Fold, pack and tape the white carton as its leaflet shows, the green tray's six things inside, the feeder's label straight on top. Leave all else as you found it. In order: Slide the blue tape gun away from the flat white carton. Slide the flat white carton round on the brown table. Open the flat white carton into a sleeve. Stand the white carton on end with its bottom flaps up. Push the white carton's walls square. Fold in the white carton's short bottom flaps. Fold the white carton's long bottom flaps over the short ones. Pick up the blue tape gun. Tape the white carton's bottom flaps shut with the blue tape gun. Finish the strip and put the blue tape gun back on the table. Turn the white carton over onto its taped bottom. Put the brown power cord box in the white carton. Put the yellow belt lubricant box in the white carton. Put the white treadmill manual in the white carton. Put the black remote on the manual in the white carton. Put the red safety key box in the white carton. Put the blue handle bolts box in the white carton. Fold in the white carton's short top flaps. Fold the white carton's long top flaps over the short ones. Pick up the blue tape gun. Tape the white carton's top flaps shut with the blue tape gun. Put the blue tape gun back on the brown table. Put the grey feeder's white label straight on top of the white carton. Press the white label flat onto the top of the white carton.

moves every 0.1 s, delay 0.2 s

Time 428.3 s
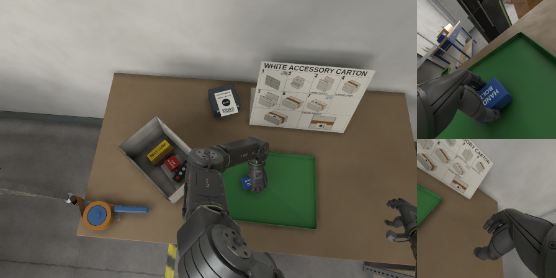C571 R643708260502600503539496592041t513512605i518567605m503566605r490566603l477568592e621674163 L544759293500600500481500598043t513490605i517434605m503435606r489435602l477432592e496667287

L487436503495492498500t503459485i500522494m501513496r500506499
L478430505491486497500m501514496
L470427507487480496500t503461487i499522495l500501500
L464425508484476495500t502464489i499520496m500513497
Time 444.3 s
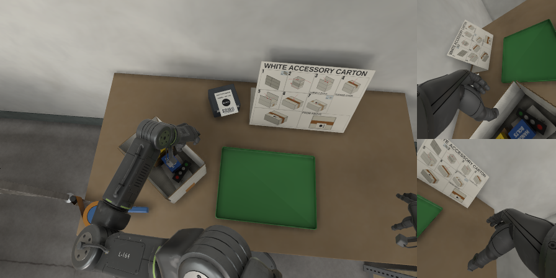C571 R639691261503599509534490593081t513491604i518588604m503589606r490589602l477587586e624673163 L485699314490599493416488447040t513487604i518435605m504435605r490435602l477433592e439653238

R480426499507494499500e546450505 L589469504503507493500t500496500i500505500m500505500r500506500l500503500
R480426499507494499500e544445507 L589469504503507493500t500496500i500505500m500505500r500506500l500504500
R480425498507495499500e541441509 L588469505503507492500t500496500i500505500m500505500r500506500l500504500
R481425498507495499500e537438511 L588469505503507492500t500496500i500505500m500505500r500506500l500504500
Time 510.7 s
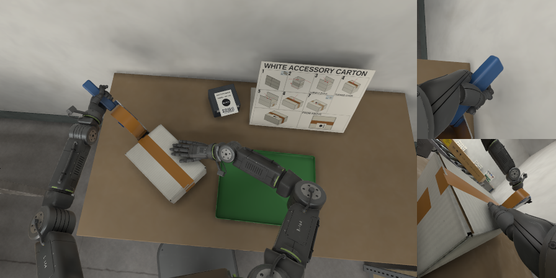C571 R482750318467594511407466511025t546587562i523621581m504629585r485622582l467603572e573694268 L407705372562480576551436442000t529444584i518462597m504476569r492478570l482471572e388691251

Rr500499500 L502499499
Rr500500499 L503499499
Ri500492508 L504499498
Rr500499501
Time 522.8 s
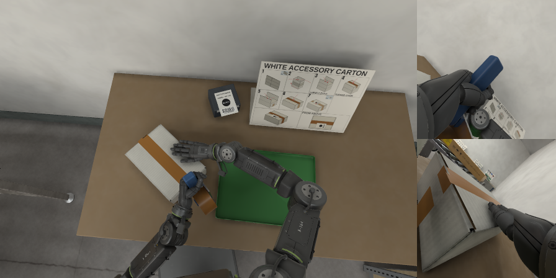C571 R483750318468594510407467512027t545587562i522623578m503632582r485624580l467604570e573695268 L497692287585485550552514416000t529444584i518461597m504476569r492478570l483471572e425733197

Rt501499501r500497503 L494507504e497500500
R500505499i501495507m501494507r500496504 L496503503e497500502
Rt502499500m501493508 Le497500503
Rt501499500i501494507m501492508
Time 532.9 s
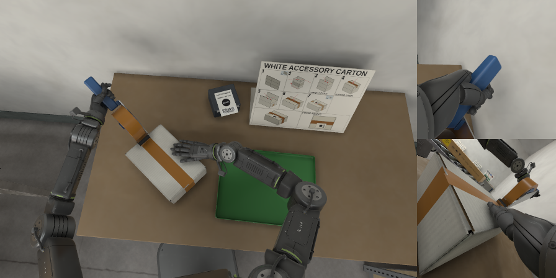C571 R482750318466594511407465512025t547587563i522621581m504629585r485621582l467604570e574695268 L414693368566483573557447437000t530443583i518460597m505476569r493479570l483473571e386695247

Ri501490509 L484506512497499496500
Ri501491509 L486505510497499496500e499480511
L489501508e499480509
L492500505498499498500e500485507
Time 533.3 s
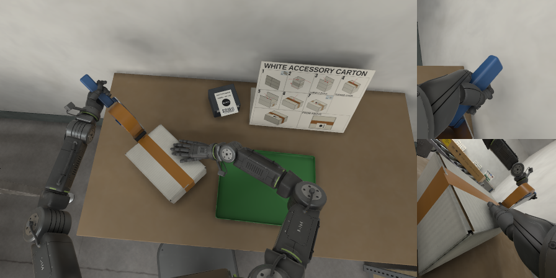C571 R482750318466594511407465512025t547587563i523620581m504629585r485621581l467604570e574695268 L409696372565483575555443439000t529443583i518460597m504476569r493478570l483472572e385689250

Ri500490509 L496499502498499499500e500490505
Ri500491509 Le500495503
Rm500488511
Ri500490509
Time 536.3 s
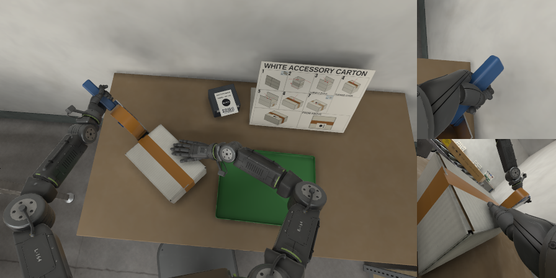C571 R482750318466594511407465512025t547587563i522620581m504629586r485621582l467604570e574695268 L407704372562481576549435442000t529444584i518461597m504476570r492478570l482471572e383672256

L503500499
Rm501488511 L503500498
hold
hold
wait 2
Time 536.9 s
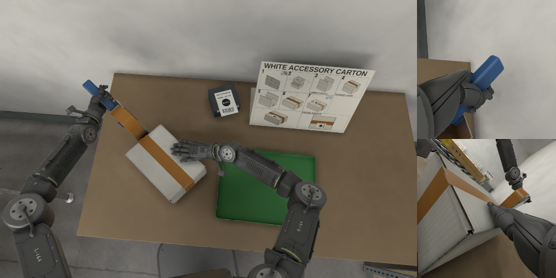C571 R482750318466594511407465512025t547587563i522620581m504629586r485621582l467604570e574695268 L407704372562481576550435442000t529444584i518461597m504475569r492477570l482470572e383671256

L503502499
L503504499
L503508500
L502512500
L502515500
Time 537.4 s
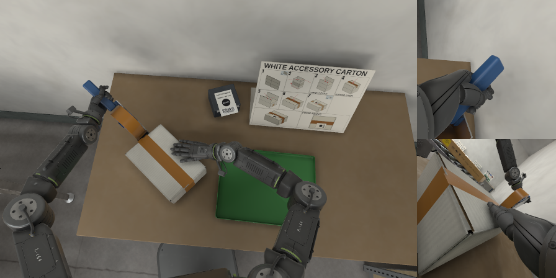C571 R482750318466594511407465512025t547587563i523620581m504629586r485621582l467604570e574695268 L407705372563481576550435442000t529444584i518461597m504475569r492477570l482470572e383672256

Rm500489511 L502517500
L501518500496499496500
L501519499
L501519499
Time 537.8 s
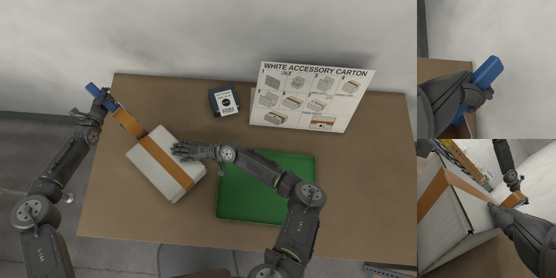C571 R482750318466594511407465512025t547587563i522620581m504629585r485621582l467604570e574695268 L408709372563481575550435442000t529444584i518461597m504475569r492477570l482470572e385677256

L502518499
L503518499
L503516499
L503513499
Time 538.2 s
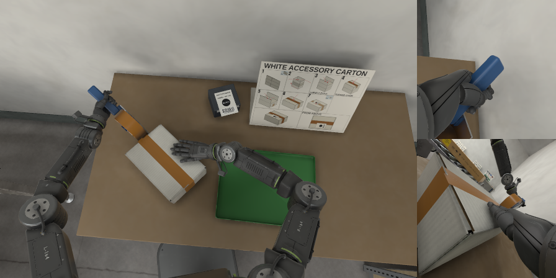C571 R482750318466594511407465512025t547587563i522621581m504629585r485621582l467604570e574695268 L407715372563480576549435442000t529444584i518461597m504475569r492477570l482470572e387680257

L503510498
hold
L503503498
hold
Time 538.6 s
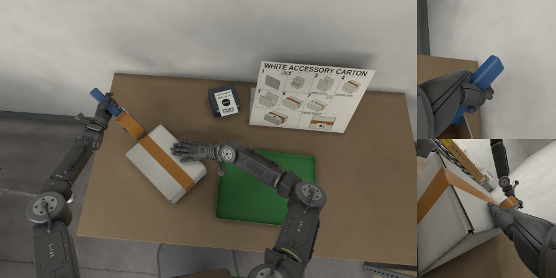C571 R482750318466594511407465512025t547587563i522621581m504629585r485621582l467604570e574695268 L407719372562480576549435442000t529444584i518461597m504475569r492477570l482470572e390681258

hold
hold
L505498497498500499500
L507495495499500500500
L510492493500500502500
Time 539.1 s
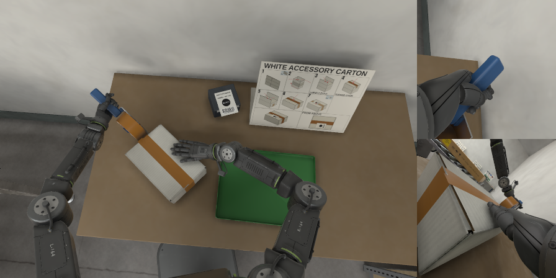C571 R482750318466594511407465512025t547587563i522621581m504629585r485621582l467604570e574695268 L407720372562480576549435443000t529444584i518461597m504475569r492477570l482470572e391681258

L511489492501500503500
L512487491502500503500e491517486
Rm500489510 L511485491503501503500e492515487
L511485491503501504500e492509489
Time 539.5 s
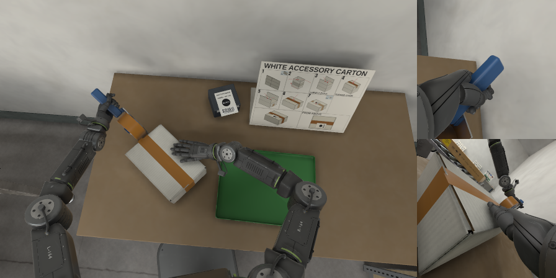C571 R482750318466594511407465512025t547587563i522621581m504629585r485621582l467604570e574695268 L409718371563481575552439441000t529444584i518461597m504475569r492477570l482470572e389684256

Rm500488510 L510485492503501504500e492500494
L510488493502500503500e494496498
Rm500488511 L508490495502500502500e496494500
Rm500489511 Le498495502
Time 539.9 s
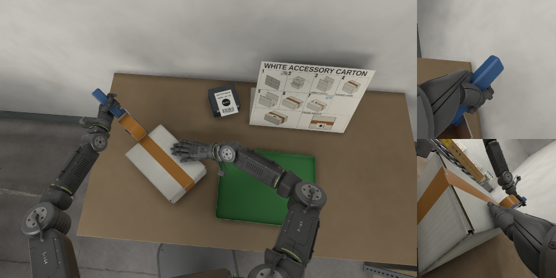C571 R482750318466594511407465512025t547587563i522621581m504629585r485621582l467604570e574695268 L412714368565481573555446436000t529444584i518461597m504475569r492477570l482470572e386687252

L505497498499500499500
hold
Rm500488511
L502502499
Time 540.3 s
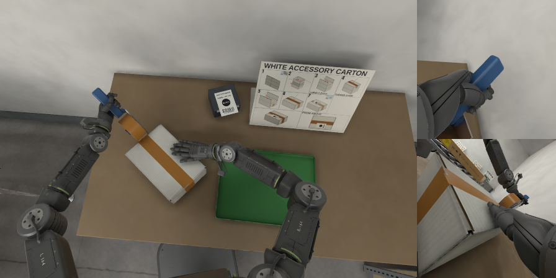C571 R482750318466594511407465512025t547587563i522621581m504629585r485621582l467604570e574695268 L414711367567480572557451434000t529444584i518461597m504475569r492477570l482470572e384686251

hold
L502502499
Rm500488511 L504500498498499498500
L506498496500499500500
L509495494501500502500
Rm500488512 L511493493502500503500
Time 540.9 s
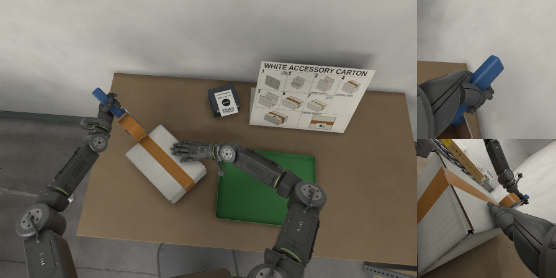C571 R482750318466594511407465512025t547587563i522620581m504629586r485621582l467604570e574695268 L414710367567480571557452433000t529444584i518461597m504475569r492477570l482470572e383685251

Ri500491508 L512492491503500503500
L513492491503500503500
L513492490503499503500
Ri499491509m500489511 L513492490503499503500
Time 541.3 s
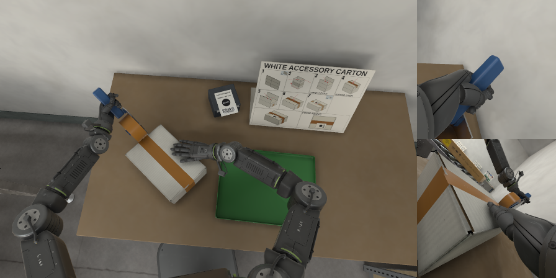C571 R482750318466593511407465512025t547587563i523620582m504629586r485621582l467604570e574695267 L416708365569481570559458431000t529444584i518461597m504475569r492477570l482470572e382684250

Ri499490509 L512493491503499502500
Rm500490510 L512494492502499501500
Ri499491509m499488511
Ri499490509m499487511 L507499496499499498500
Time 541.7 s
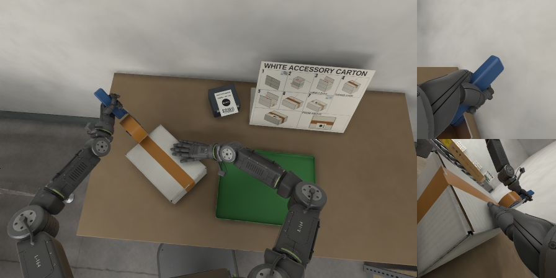C571 R483750318466593511407465512025t547587563i523620582m504629586r485621582l467604570e574695267 L419705362571481568561467428000t529444584i518461597m504475569r492477570l482470572e380683249

Rm499488511
Ri499491509m499489510
Ri499492508
hold
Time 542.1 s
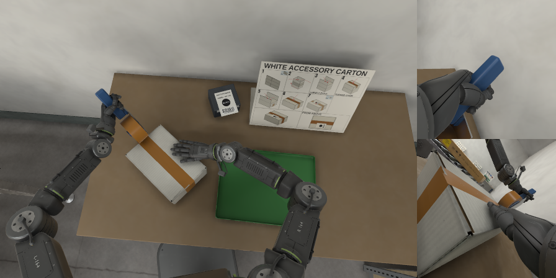C571 R482750318466593511407465512024t547587563i523619582m504628586r485621582l467604570e574695267 L421703361572482567561471426000t529444584i518461597m504475569r492477570l482470572e380682249

hold
Ri498492508m499490510 L502500499
L501498500
L500495501
Rm499489510 L500492502
L501490501498498497500
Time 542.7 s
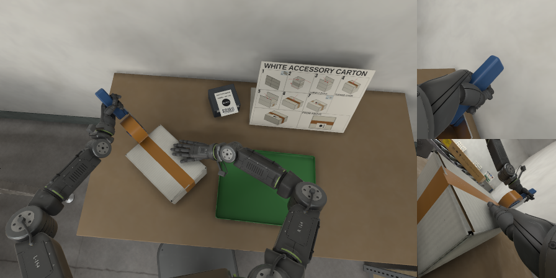C571 R483750318466593511407465511025t547587563i522620581m504629586r485621582l467604570e574695267 L421703361572481567561471426000t529444583i518461597m504475569r492477570l482471572e379682249

L502489499
L504490496500499500500
L506491495
L506493494500500501500
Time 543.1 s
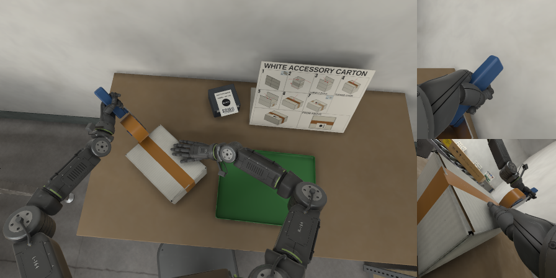C571 R483750318466594511407465511025t547587563i522620581m504629585r485621582l467604570e574695268 L421700361571481568562469428000t529444583i518461597m504475569r492478570l482471572e379681249

L505494496
L503496497
Ri499492508
Rm499490510 L501499499499500499500
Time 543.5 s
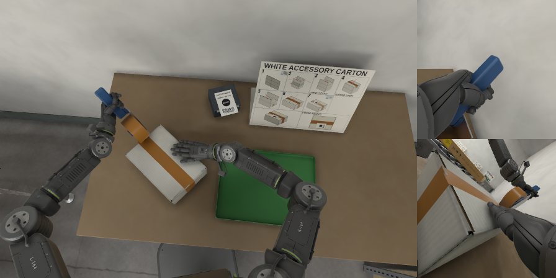C571 R483750318466594511407465511025t547587563i522620581m504629586r485621582l467604570e574695268 L423698360571481568562472427000t529444583i518461597m504475569r492478570l482471572e378679249

hold
hold
hold
L497499502
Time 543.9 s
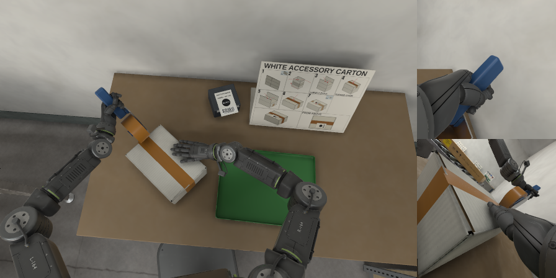C571 R483750318466593511407465511025t547587563i522620581m504629585r485621582l467604570e574695268 L423698359571480568562472427000t529444583i518461597m504475569r492478570l482471572e378679249

L494498506
L488496511e504497505
Ri500492509 L483495516497499498500e506497507
R501505500 L480492519e507497508
R501501500 L479489519e507497508
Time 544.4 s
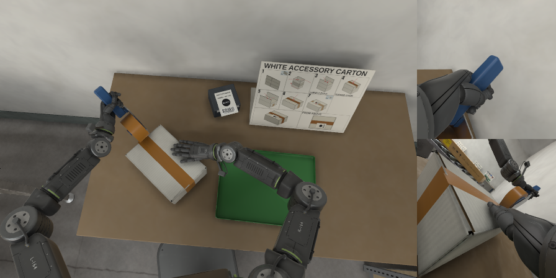C571 R483750318466594511407465511025t547587563i522620581m504629585r485621582l467604570e574695268 L422697361571480568562472427000t529444583i518461597m504475569r492478570l482471572e378679249

R500491500i499489510m499489510 L481482517497500498500e504491508
R500479499i499489510 L483474514e501486507
R500464499i499494505 L488465511497500498500e498477507
R502453499i499498501m499495505 L491459507497499498500e495469505
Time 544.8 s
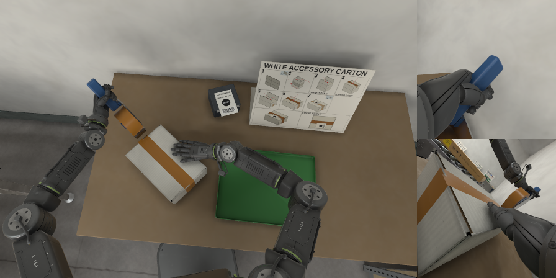C571 R483749318467594510407466511023t547587563i523619584m504627588r485621582l467604570e574694268 L416694367571480568562470427000t529444583i518461597m504475569r492478570l482471572e380678251

R502447498i500506494m500504496 L494455504497499498500e495464506
R501448498i500507494m501508493 L495456503497500498500e496464504
R500456498i501507494m501508493 L496464502497500498500e499470506
R500467499i501504496m501506494 L497474502e500477503
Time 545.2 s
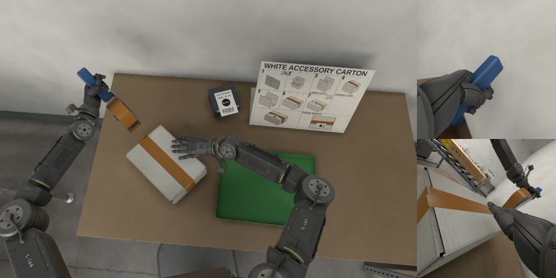C571 R483734318470595510406469512018t547587563i522615587m503621594r485621582l467604570e578684271 L412681370570480569561467428000t529444583i518461597m504475569r492478570l482471572e378668252

R500480499 L498484501e501486503
R500490498i500502497m500502498 Le502492503
R500495498i500501498 Le502495502
Le502498502
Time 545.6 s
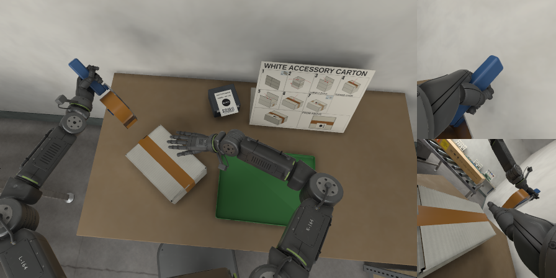C571 R483725318470595510406469512024t547587562i523619583m504628587r485621582l467604570e579681271 L411674371570481569561465429000t529444583i518461597m504475569r492478570l482471572e377663253

Ri500502498m500500499 Le502499502
Rm500501498 Le502499502
Le502498501
Ri500502498m500501498 Le502497501
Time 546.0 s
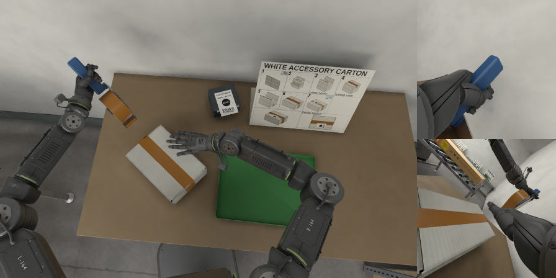C571 R483724318470595510406469512024t547587562i522619584m504629586r485621582l467604570e580680271 L411673371570481569561465429000t529444583i518461597m504475569r492478570l482471572e377662253

Le502499501
Le502498501
Ri500501499 Le502499501
Le502499501
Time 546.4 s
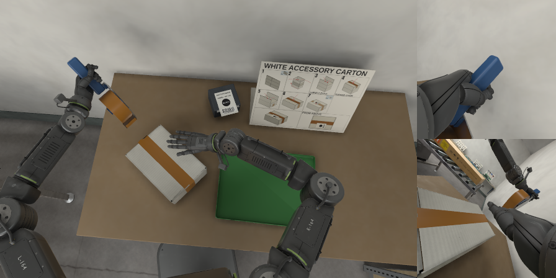C571 R483724318470595510406469512024t547587562i522621581m504627588r485621582l467604570e580680271 L411673371570481569561465429000t529444583i518461597m504475569r492478570l482471572e377662253

Rm500502497 Le502500502
L500499498499501501500e502501503
L501502496500507508500e500512498
L500505494500514517500e502531497
L498511492499520527500e507545496
